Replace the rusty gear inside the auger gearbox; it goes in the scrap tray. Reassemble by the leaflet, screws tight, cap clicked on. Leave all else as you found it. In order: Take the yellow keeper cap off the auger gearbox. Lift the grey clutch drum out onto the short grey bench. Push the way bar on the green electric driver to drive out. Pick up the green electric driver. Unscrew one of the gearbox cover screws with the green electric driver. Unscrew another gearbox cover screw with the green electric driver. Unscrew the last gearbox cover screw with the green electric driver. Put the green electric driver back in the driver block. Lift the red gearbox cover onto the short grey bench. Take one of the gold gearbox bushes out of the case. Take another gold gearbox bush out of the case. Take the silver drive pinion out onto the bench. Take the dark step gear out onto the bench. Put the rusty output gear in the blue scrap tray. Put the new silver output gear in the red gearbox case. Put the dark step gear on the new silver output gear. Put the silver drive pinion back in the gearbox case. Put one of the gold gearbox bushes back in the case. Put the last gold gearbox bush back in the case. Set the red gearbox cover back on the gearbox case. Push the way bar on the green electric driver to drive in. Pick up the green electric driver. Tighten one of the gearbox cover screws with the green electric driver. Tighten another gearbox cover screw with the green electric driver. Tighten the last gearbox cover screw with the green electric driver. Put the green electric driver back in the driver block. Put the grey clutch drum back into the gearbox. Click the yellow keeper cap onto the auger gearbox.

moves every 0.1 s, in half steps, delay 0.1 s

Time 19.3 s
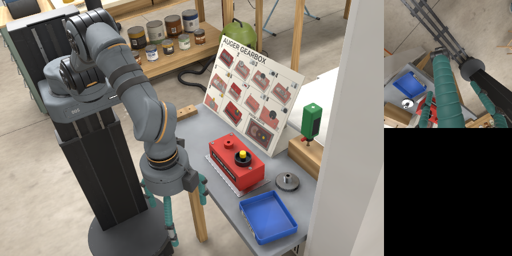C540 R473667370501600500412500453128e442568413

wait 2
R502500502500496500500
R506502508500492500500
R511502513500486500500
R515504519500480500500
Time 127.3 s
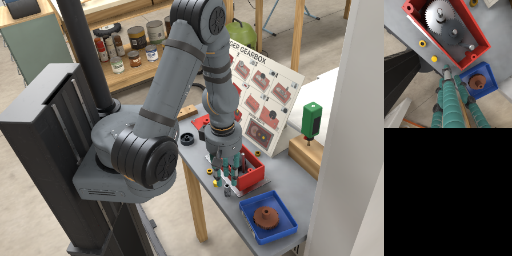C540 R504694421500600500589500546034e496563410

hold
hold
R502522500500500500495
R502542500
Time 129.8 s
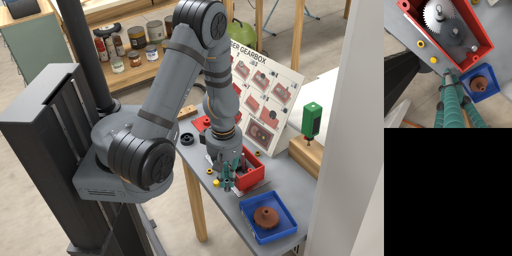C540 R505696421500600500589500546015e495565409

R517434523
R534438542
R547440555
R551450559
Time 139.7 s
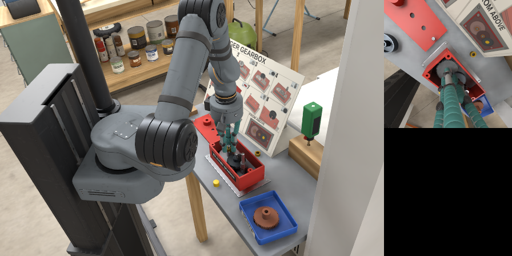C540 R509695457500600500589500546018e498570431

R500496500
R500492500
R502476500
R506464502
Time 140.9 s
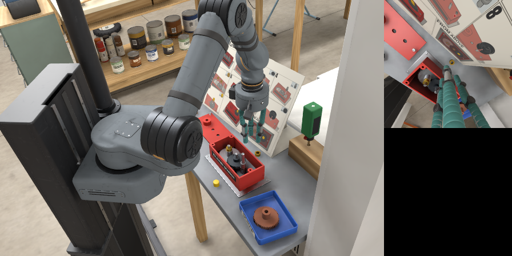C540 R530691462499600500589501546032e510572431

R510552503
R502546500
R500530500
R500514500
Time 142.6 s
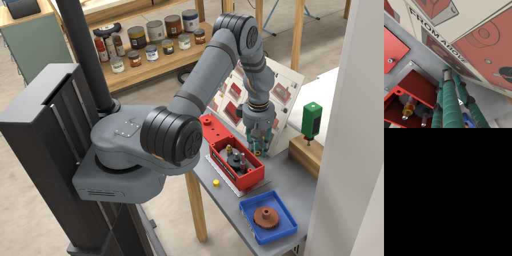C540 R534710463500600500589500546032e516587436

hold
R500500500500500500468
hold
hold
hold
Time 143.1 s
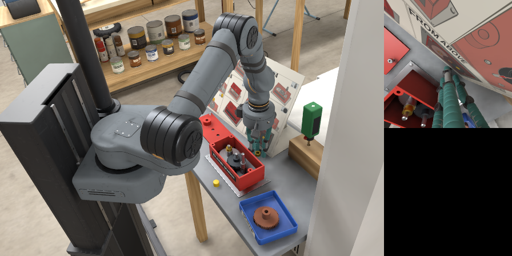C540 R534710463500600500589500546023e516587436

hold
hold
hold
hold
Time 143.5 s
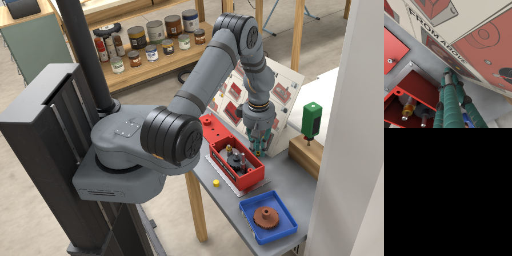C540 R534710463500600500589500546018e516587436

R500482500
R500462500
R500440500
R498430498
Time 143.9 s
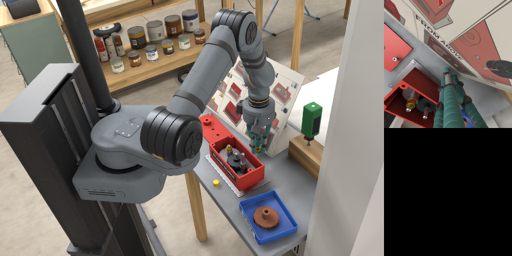C540 R534704463500600500589500546018e515583435

R487434491
R473444479
R454452464
R437460451
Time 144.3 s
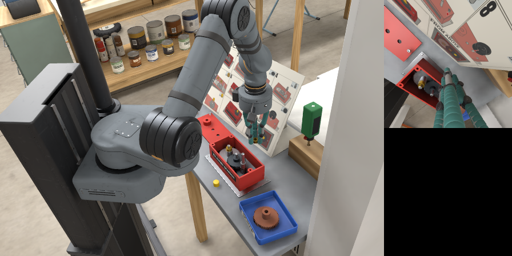C540 R532692461500600501589499546018e510572430

R431472448
R435486451
R456506466
R477518481
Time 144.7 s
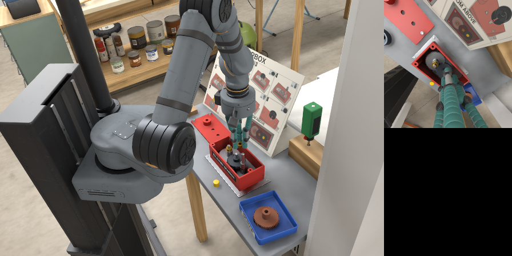C540 R516685449501600501589499546018e501563421

R490518493
R496510496
R498502498
hold
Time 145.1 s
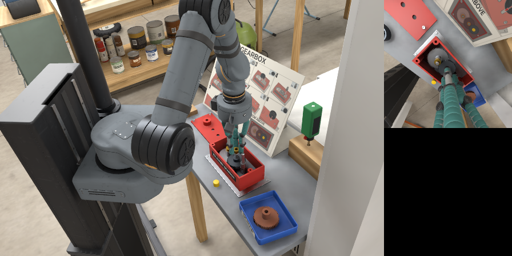C540 R514688447500600500589500546018e500564421

hold
hold
R500508500
R500514500
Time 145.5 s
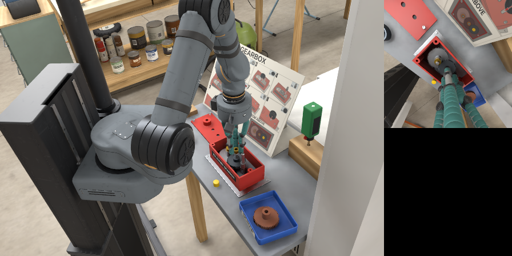C540 R514689447500600500589500546018e500564421

R500514500
R500512502
R500508500
R500504500
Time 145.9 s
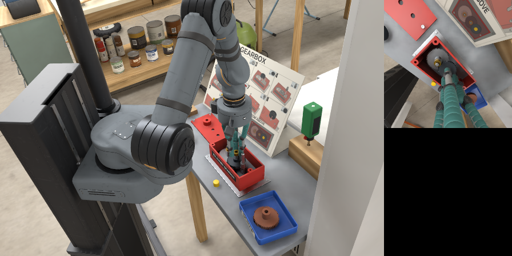C540 R514692447500600500589500546018e500566423

hold
hold
R500514500e500514502
R500526500
R500520500
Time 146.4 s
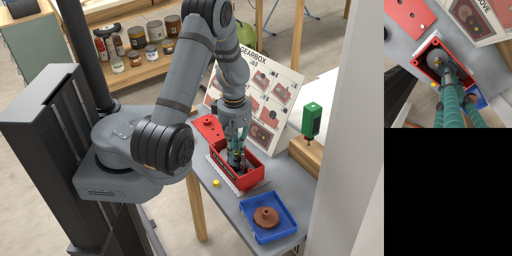C540 R514693447500600500589500546018e501567423

R500506500
hold
hold
hold
R500500500500500500528
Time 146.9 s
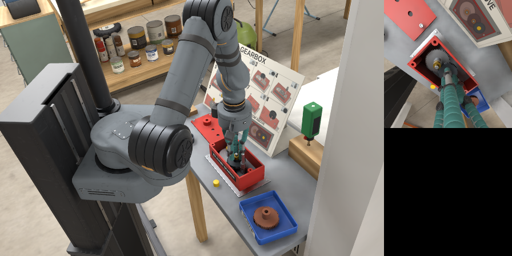C540 R514695447500600500589500546018e501569424

R500498500
R500496500
R500492500
R500474500
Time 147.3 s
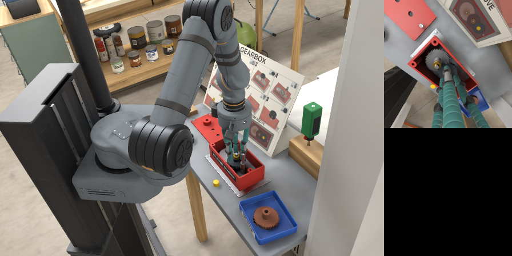C540 R514695447500600500589500546034e501569424

R500456502
R498452508
R493458518
R486478543
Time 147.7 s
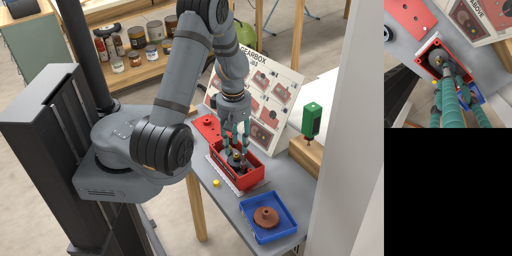C540 R514686448500600501589500546046e499563421

R478500567
R471512584498500500500
R467514594
R467514596
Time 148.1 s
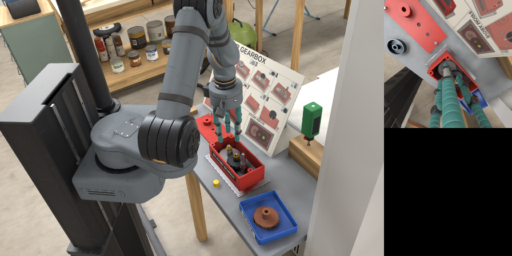C540 R508686463500600499589500546046e496564429

R465514596
R465514598
R465514598
R467514598
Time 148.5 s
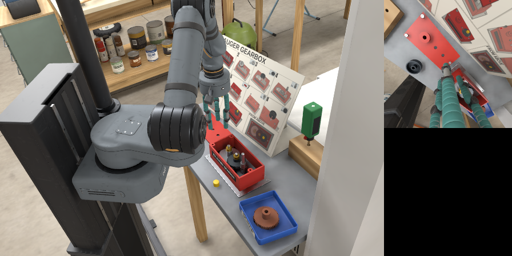C540 R501689484500600499589501546046e493571444

R467516596e481544563
R469524592
R470532580
R481538553
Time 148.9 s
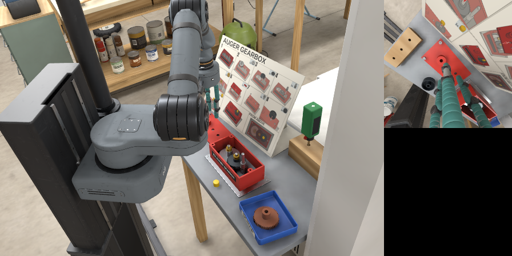C540 R493693505500600499589501546046e490580460

R491536527
R498524508
R500510502
R502504500
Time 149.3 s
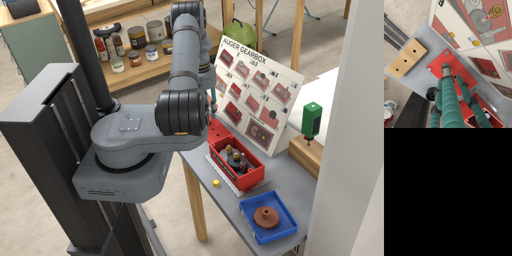C540 R491699510500600499589501546046e488587467

R500502500
hold
hold
hold
R500520500
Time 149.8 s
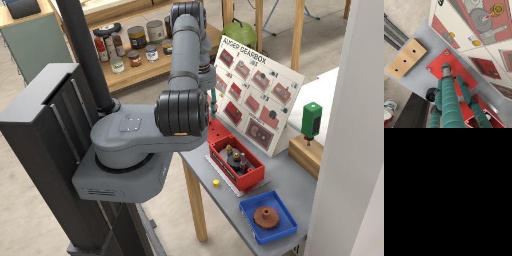C540 R491700510500600500589500546046e488587467

R500538500
R500540500
R500530500
R500516500
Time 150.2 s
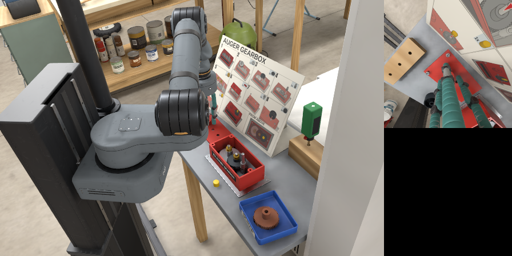C540 R491707510500600499589501546046e488591468

hold
hold
R500500498500500500460
R500500500500500500460
R500500500500500500460
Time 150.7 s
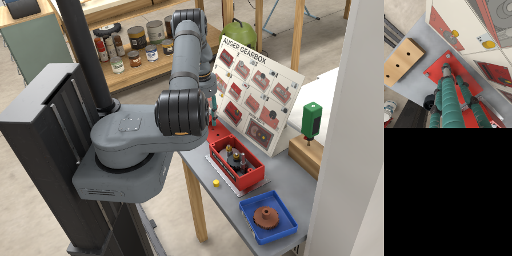C540 R491708510500600500589500546046e488593469

R500500500500500500460
R500500500500500500466
hold
hold
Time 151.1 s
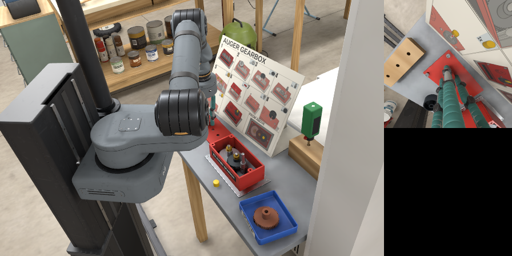C540 R491708510500600500589500546032e488593469

hold
R500482500
R500460500
R500436500
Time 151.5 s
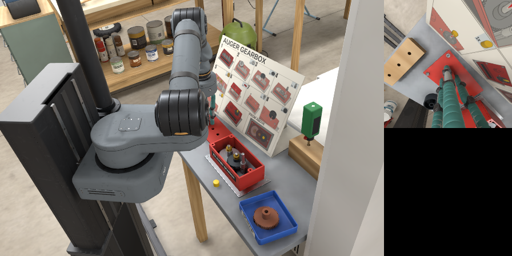C540 R491707510500600500589500546031e488592468

R500420500
R500416498
R504424492
R510438467
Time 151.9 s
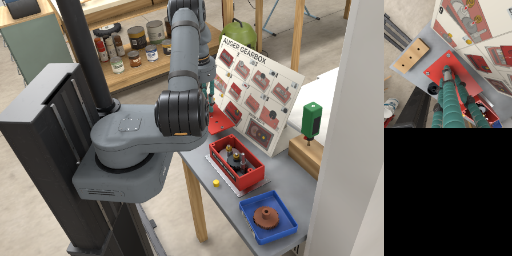C540 R491691510500600500589500546031e488581464

R519448441
R526458418
R531466408
R531474404
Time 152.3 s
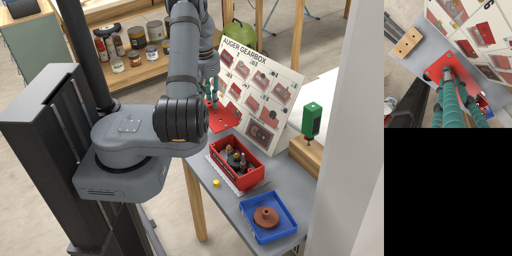C540 R496679496500600501589500546031e489570452

R531476404
R531476402
R531474402
R531476406
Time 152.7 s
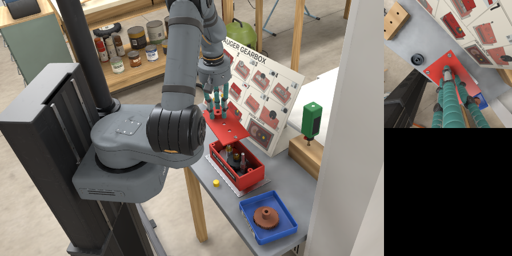C540 R502675478500600501589499546031e492561435

R527480414498498500500e502482434
R520494435e501490452
R512510457
R507528480
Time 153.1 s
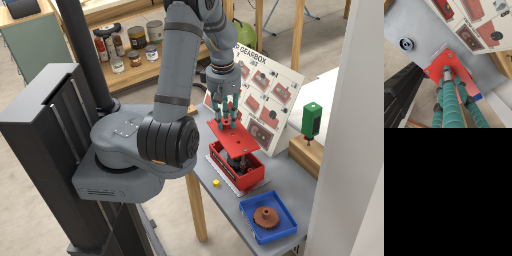C540 R508671459500600501588500547031e493556421

R504536494
R500528498
R500512498
hold
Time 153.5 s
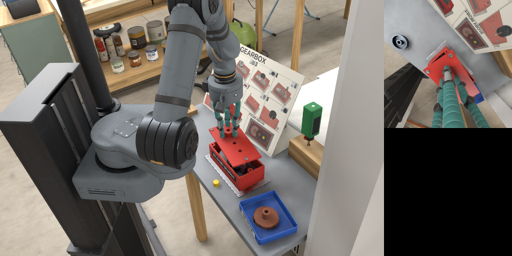C540 R509678457500600500588500547030e494559422

R500498500
hold
hold
hold
R498498500496486498500
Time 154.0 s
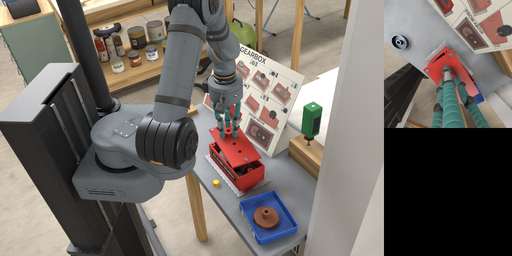C540 R509678457500600500588500547030e494559423

R498498500494474496500
R500500502494480496500
hold
hold
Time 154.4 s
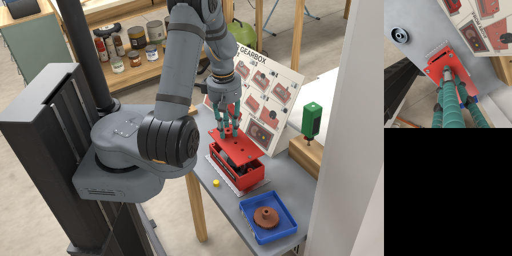C540 R509678457502600498582500557030e494559424

hold
hold
hold
R500504498500498498500
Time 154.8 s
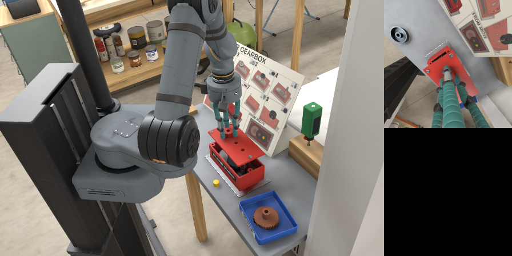C540 R509679457502600497582500558030e494559425

R500512498
R498516498
R500514500
R500506500
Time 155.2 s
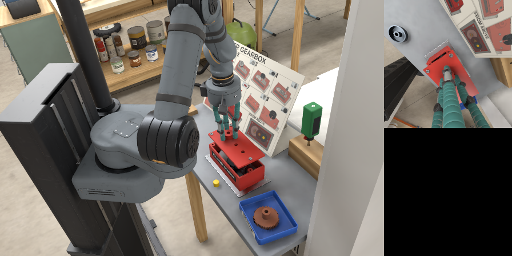C540 R509680457503600498581499558030e494561426

R500500500
hold
hold
R500498500498498500500
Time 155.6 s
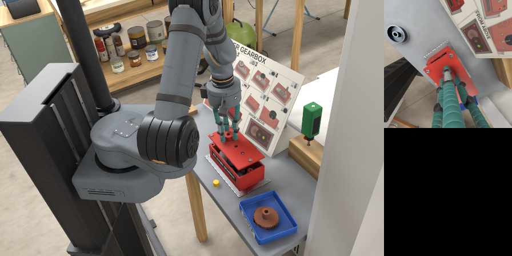C540 R509682457503600498581499558030e494561426

R500504500
R500518500500500500500
R500526498
R498524498
